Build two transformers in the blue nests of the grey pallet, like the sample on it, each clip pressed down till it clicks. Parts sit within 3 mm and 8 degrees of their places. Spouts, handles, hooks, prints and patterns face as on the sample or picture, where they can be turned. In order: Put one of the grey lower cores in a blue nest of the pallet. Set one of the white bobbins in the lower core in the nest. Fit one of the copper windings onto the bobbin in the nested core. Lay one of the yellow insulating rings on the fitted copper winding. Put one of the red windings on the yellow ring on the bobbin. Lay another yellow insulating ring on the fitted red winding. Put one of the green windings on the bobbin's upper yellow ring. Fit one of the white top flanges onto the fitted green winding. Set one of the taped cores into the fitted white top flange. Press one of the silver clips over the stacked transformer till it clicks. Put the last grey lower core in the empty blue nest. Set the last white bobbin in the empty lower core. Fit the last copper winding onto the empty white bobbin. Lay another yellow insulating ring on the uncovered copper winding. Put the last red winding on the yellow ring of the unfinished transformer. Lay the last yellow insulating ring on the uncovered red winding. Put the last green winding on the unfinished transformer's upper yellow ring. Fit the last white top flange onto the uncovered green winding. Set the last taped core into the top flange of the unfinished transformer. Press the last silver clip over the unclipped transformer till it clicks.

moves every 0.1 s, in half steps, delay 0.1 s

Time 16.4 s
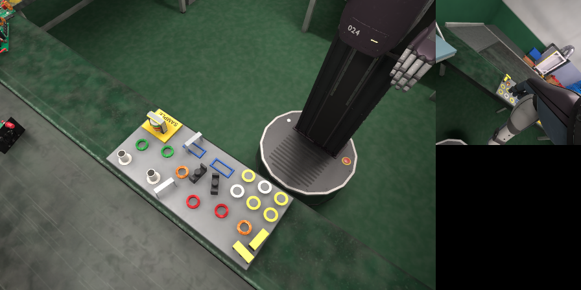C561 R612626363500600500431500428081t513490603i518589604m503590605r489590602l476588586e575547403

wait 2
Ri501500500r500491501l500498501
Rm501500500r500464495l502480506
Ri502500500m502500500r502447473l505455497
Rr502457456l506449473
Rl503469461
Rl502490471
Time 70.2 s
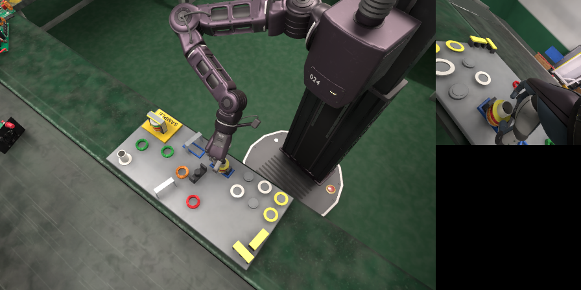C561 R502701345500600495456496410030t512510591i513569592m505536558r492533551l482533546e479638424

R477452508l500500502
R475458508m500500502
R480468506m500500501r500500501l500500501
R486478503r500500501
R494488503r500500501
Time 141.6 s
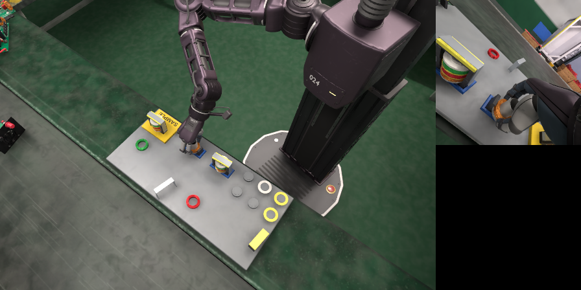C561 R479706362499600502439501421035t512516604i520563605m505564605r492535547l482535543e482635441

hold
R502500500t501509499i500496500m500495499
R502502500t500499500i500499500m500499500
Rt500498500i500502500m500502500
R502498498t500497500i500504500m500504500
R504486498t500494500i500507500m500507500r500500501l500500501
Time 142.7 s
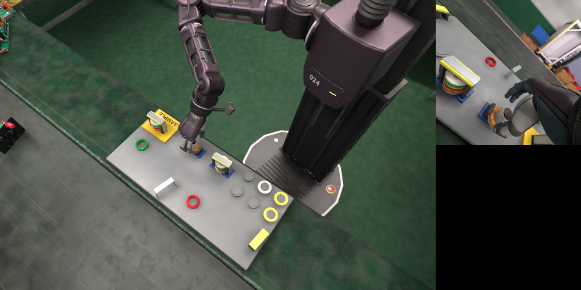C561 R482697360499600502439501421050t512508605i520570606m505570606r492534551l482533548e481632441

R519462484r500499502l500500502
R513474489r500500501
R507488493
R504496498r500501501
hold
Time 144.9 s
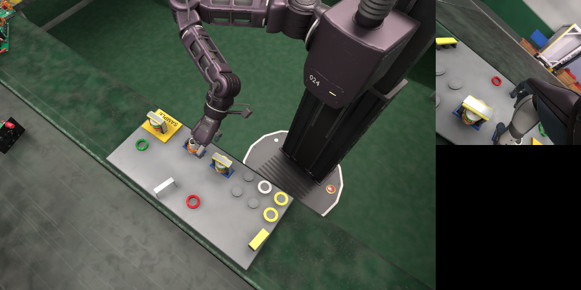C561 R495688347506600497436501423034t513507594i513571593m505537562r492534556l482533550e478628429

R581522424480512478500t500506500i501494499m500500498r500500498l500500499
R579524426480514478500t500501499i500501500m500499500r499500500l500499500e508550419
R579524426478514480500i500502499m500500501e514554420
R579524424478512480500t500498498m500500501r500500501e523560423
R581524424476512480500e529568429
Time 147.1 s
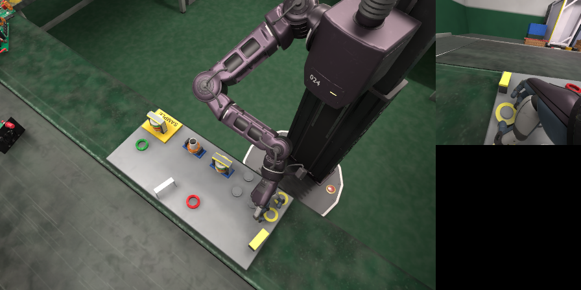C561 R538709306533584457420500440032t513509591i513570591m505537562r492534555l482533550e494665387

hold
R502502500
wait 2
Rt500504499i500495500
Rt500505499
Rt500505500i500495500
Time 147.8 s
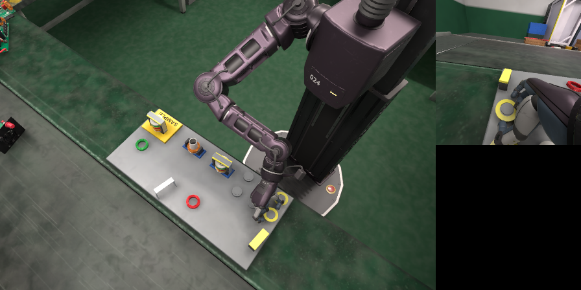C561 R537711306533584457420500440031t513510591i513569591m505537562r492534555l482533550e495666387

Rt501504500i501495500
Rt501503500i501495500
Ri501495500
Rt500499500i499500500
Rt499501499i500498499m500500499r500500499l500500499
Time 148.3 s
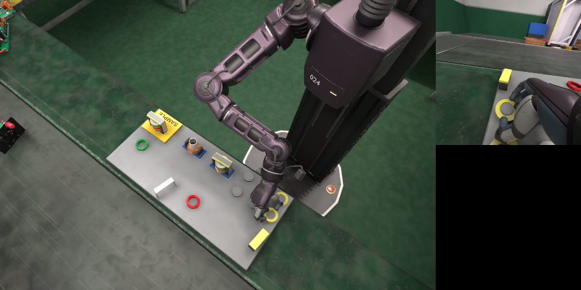C561 R538711306533584457420500440022t514515591i514562591m505537562r492534555l482533550e495666387

Rt500504499i501495498m500500497r500500498l500500498
Rt500503500i501496499r500500497
Rt501505499i501494498m500500497l501500498
Rt500505499i500494499m500500497r500500498l501501498
Rr500500498
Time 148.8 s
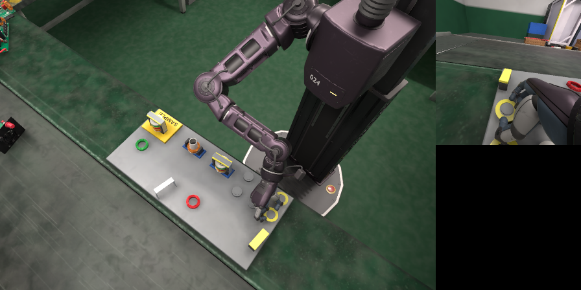C561 R537711306533584457420500440022t514515591i514562591m505537559r492534553l482533548e495666387

Rm500500497r500500498l500500498
Rt500506498i501493498r500500498l500500498
R502500500t500504499i501495499m500500498r500500498
R502494500t500503499m500501498r500501499l500501498
R502486500m500501500l500500499
R502472498m500500501r499501500e491480493
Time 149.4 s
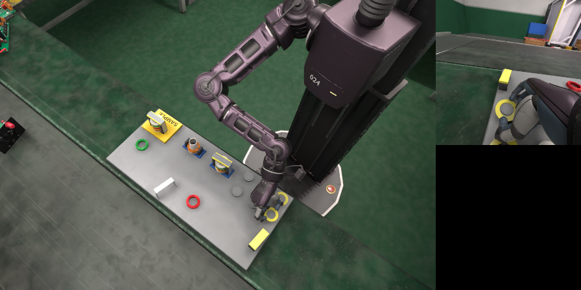C561 R538710306533584457420500440022t514515591i514562592m505537554r492534549l482534544e495666387

R500460500l500500501
R489444509502496500500
R474436525504492498500
R452442545506488495500e447440559
R432460563506484495500e442434592
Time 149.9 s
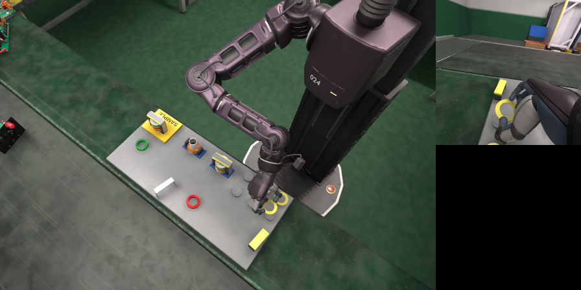C561 R534698309535584459422502437022t514515591i514562592m505537556r491535550l482534545e490658389

R419474574506482495500t499504498e449434613
R417484578507480493500t499503499e463438620
R417490578509480493500e475436619
R417494578510480495500t500503499e488436608
R417494576510482495500t500504499e497438597
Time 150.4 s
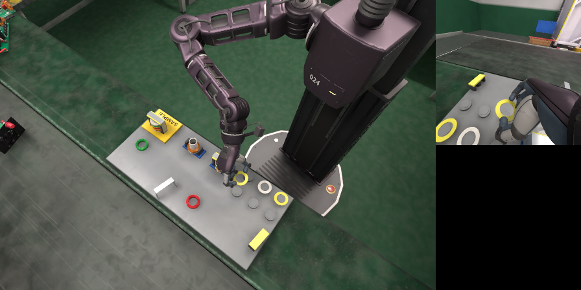C561 R513692329546584471434510425022t513515591i514562592m505537556r491535550l482534545e479642416

R415494578510482495500t500503499m500500499r500501499l500500499e504436588
R417494576508482497500t500504499i500494498
R417494576508482497500
R421498574508482497500t500505498i501493497m500501499r500501499
R426504569508484497500t500506498i501492497m500501498r500501498l500501499
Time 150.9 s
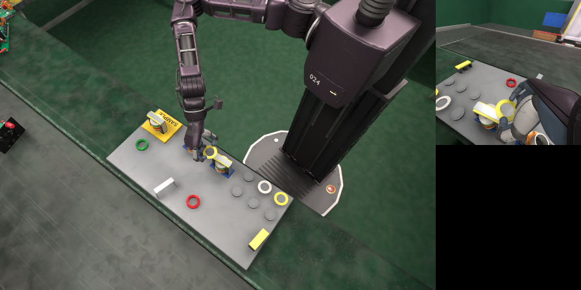C561 R491691350552584484446517417022t513515591i514562592m505537555r491536549l482534544e480628438

R443516556506488497500t500507498i501491497
R462526540
R480528522
R495524507t500504499i501494498
Rt500503499i501496499m500500501r500499500
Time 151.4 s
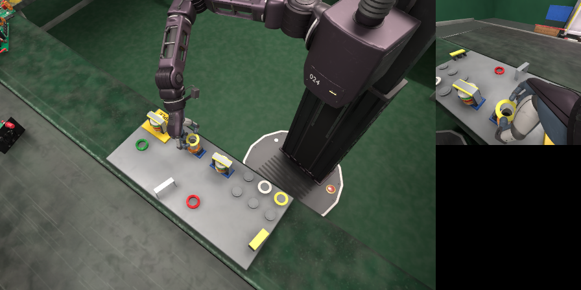C561 R479696361554584490452521415022t514515591i514562592m505538553r491536547l481535543e483630445

Rm500499502r500499501l501499501
Rr500499502
R504500500m500499502l501499502
R502500500500498500500
R500506498498494500500
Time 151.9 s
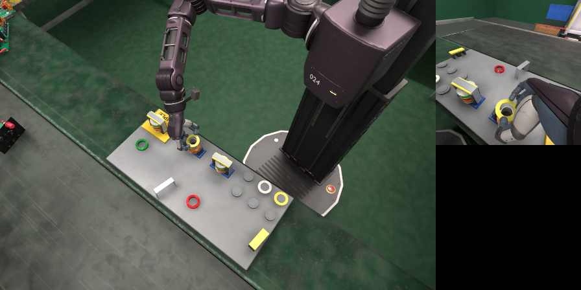C561 R480698361554584490452521415022t514515591i514562592m505537555r491535549l482534545e483630445

R500510498498488500500
R500510498
R502506500500496500500
R504504504
R505502506
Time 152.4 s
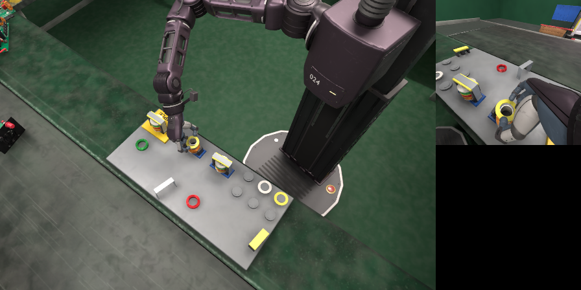C561 R479700361555583493458520412022t514515591i514562592m505537556r491535549l482534545e482632444

R505500506
R504500504498500500500
R504502502492500503500
R502506502486500505500
R502508500481500508500
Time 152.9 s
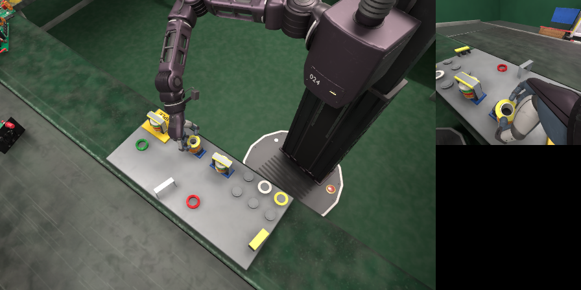C561 R480700362554584490457516411022t514515591i514562592m505537556r491535549l482534545e483633445

R502512500476500506500
R502516500480500506500
R500518500484500506500
R502520498
R502520500
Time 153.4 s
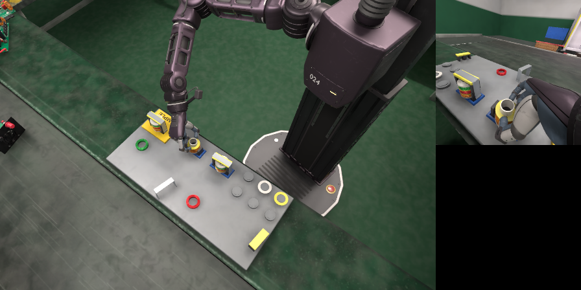C561 R480704362549584476457500410022t514515591i514562592m505537556r491535549l482534545e486637449

R502516500
R502512500500502502500
hold
R504500498500500500500
Ri500495498
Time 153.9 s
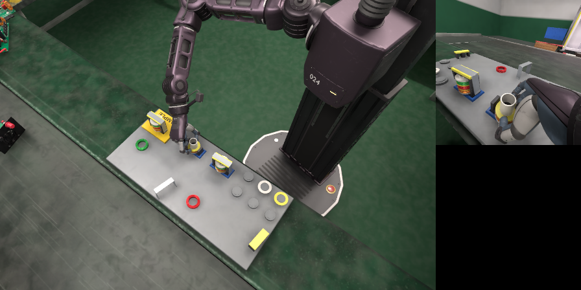C561 R480707362548584476457499410022t514515591i514562592m505537556r491535549l482534545e486639449

Rt501504499i501494498
R502500500i500495498m500500499l500500499
Rt500501500i500498500l500500499
R502502500t499499500i500501500m500500501l500500501
Rt498497500i500504500m500500501l500500501
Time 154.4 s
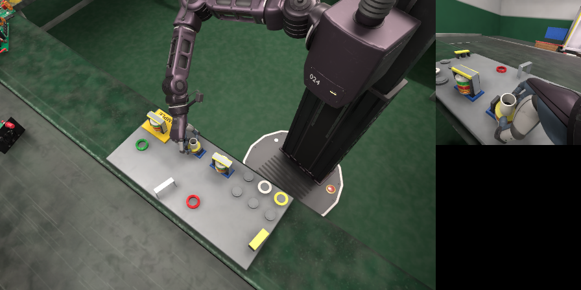C561 R480707362549584476457499410022t514515591i514562592m505537555r491535549l482534544e486639449

R502500500t499494500i500506500
R502486498t497493501i499508500m500500503r500500502l501499502
R504470496t498496500i499505500m500500504r500500504
R503452490t500499499m500500505l501499502
R502440482t501501499i500500499l500499502e494468497
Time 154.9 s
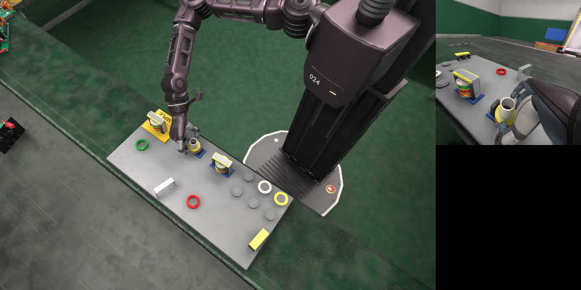C561 R480704362549584476457499410032t512509591i513570592m505537559r492535552l482533547e486638449

R501440472m500500502r500500502
R503446468l500500502
R504460474
R502474482r500499501
R503486490
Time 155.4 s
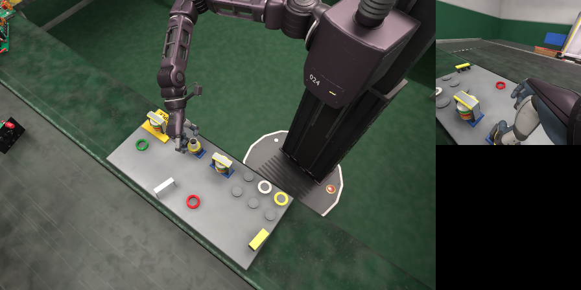C561 R480691355549584476457499410031t513510591i513569591m505536562r492535554l482533550e484632447

hold
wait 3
Ri500500501
Rt500499503i499502505
Rt502494509i499508511
Rt502487512i500515511
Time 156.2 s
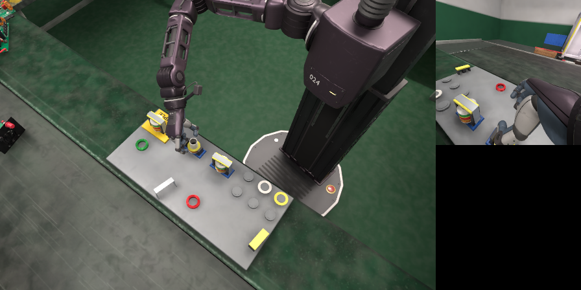C561 R480690354549584476457499410033t513509593i512571595m505536562r492534555l482533550e484631447

Rt499483509i501513508
Rt499486504i501510502
Rt499494500
Rt499498500
hold
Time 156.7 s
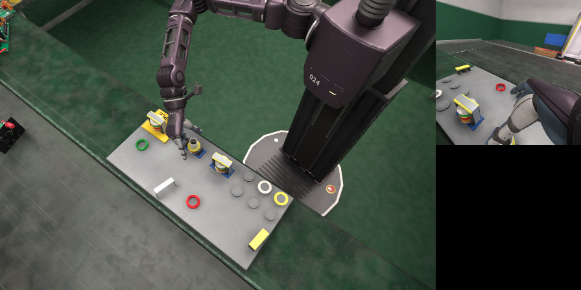C561 R480690354549584476457499410060t513490603i513589604m505536562r492534555l482533550e484631447

R502498498t500506501i500495501
R501488490t500513501i500488502
R502482480502498504500i500488501
R504488457507492515500i500488500
R506502437510486525500t500505499i500496500
R505512423513482531500t500503498i500496500
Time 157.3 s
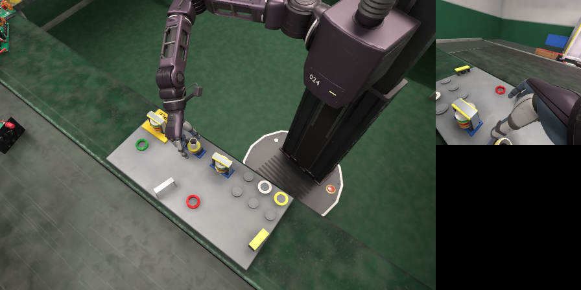C561 R480688350546586479459499409040t513504606i513575605m505536562r492534555l482533550e482629443

R505518421513482531500t500499500i500494500e481478403
R505522425511482533500t500505500i500488499m500500499r500500499l500500499e487480403
R507524427509482533500t500503500i500498500m500500501r500500501l501500500
R507526429507482533500t500502500i500504500m500500501r500500501
R507526429507482533500l500500501
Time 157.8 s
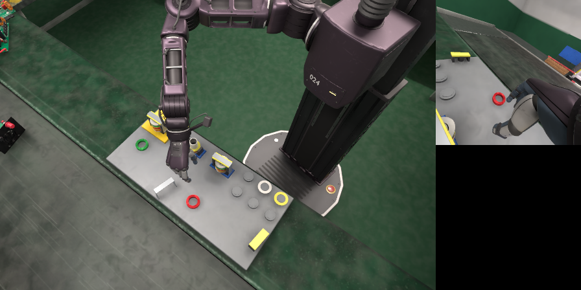C561 R480693331522597494475500403030t513508605i513565605m505536562r492534555l482533549e477625418

R506532435505484530500
R505534445504488524500
R503532468501494514500
R503524486
R502514498
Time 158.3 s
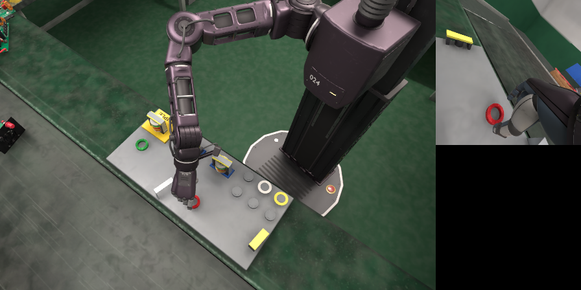C561 R480701317500600501487501401034t513508605i513571605m505536563r492534556l482533550e479628400

hold
hold
hold
R504508500
R504520502
R504524502
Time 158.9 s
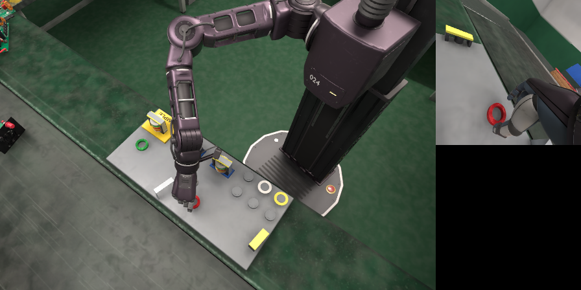C561 R480704316500600500487500401034t513508605i513571605m505536563r492534556l482533550e479630399

R502520500500500502500
R502512500
R502508500
hold
hold
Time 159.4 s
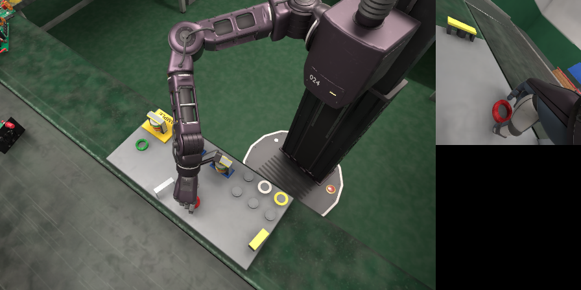C561 R480709317500600500487500401034t513508605i513571605m505536563r492534556l482533550e480633398

R502498500
hold
Rt500505499i500494500
R502500500t500511499i500488500
Rt500504500i500495500e500494498
Rt500505500i500495500m500500499r500500499l501500499
Rt501510499i501490499m500500497r500500497l501500498
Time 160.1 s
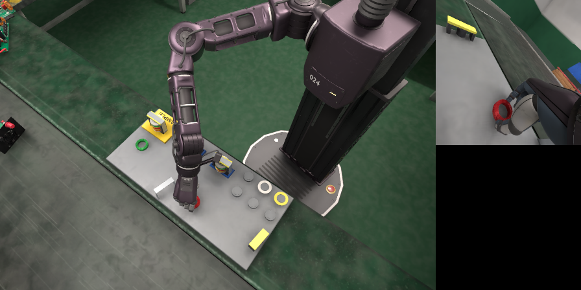C561 R480709316500600500487500401024t513513604i513564605m505536563r492534556l482533550e480633398

Rt501515497i502486497
R502498502m500500497l501500498
R503488506t501516497i502484496m500500497r500500498l501500498
R501474514r500500498
R501464534500506500500m500500497r500500498l500500498
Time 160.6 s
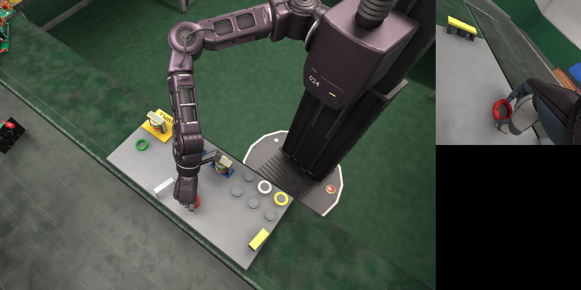C561 R480708317500600500487500401022t513515604i513563605m505537558r492534553l483533547e480632398

R501462556500512500500i501485497r500500498l500500498
R501462578500518500500
R501462590500520500500t499493502i498509503m500500506r500500502l499501504
R501466596502520500500m500500507
R500478564502514500500
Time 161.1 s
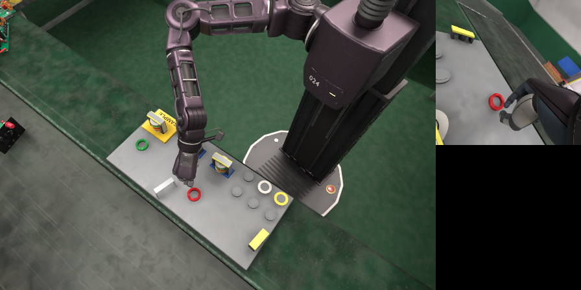C561 R480699333499600500475500403003t513528602i514551603m505536557r492534551l482533546e477628416

R502492524r500500502
Rt500499500l501500501
Rr500500502
Rl501499500
Rt500498500i500501500r500500501
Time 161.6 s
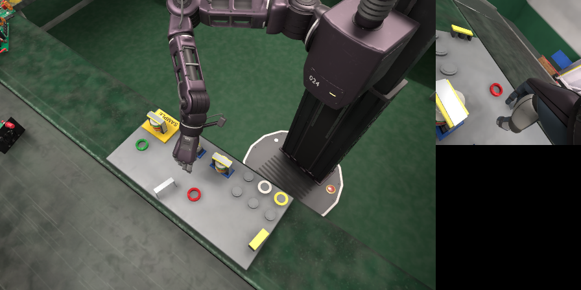C561 R480696341500600501469501405016t512519604i513560606m505536562r492534555l482533550e478627425

R502490498t500488500i500511500
R503480494500498500500
R504482476500494500500
R504494455500488500500
R504510437500484500500
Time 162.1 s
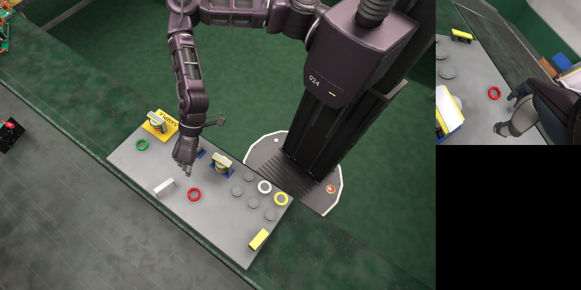C561 R480694338500600501472500404033t512508604i513570606m505537562r492534555l482533550e478625423

R505522431498482500500
R504530437498484500500
R504534453498486500500
R504530474
R503524490500496500500
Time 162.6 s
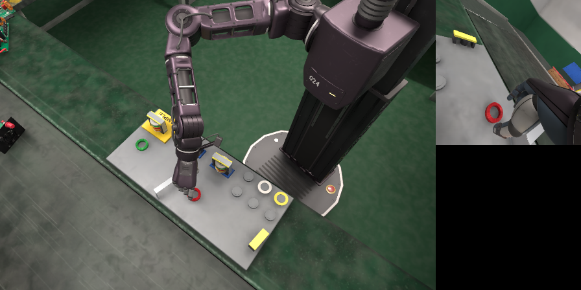C561 R480700323500600500486500401034t512508604i513570606m505537562r492534555l482533550e478628408

R504514498
R502506500
hold
hold
R502510500e501502494
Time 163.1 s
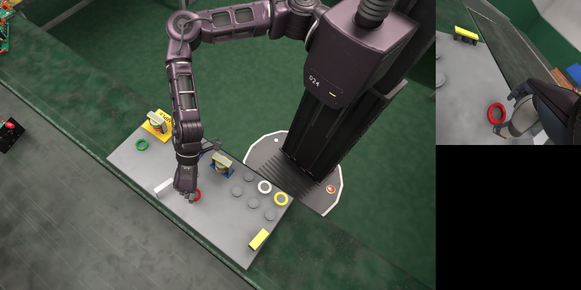C561 R480703322500600500487500401034t512508604i513570606m505537562r492534555l482533550e478630406

R504522500e501508494
R504526500500502502500
R502522500
R502512500
R502508500
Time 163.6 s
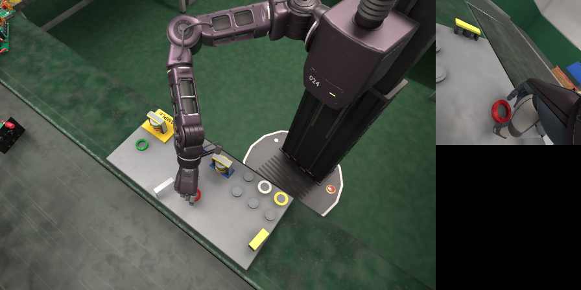C561 R480708322500600500486500401034t512508604i513570606m505537562r492534555l482533550e478633404

hold
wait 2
R502500500t500512500i500490500
R502502500
Rt500502500i500498500
Rt501506499i501495499m500500499
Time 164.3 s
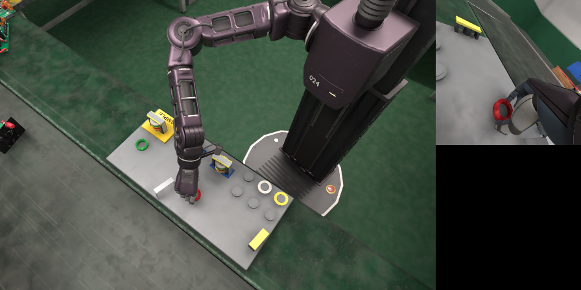C561 R480709322500600500486500401024t512514605i512564606m505537562r492534555l482533550e479634404

Rt501514497i501487497m500500497r500500498l500500498
R504498500t502519496i502482496
R503484506m500500497r500500497
R502470516500502500500t501519496i502482496m500500497l501500498
R500458540498508500500r500500498
R500456564500516500500m500500497r500500498l501500498
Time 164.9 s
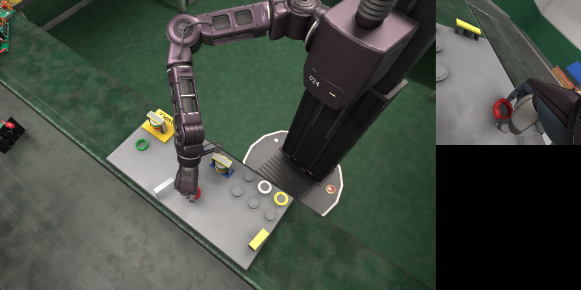C561 R480707324500600500486500401022t513516604i513564605m505537558r492534552l482533548e478632406

R500456588500522500500
R500456600500524500500m500500498r500500498l500500498
R500458606500526500500m500500498r500500498e512482609
R500464604502524500500
R501476590502520498500
